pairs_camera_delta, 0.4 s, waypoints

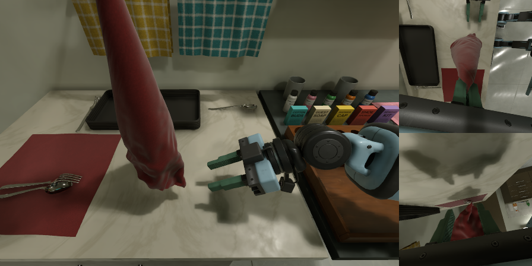R 32 93 377, -87 35 34, -1 70 -72, 44. L -115 -159 177, 0 71 71, -20 69 -69, 2. Base. Head 0 45. Camera 1207, 0 -71 -71

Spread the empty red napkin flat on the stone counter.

L: position x=+0 y=+0 z=+0 grip=-2 | base forward=+0 left=+0 turn_left=+0.0
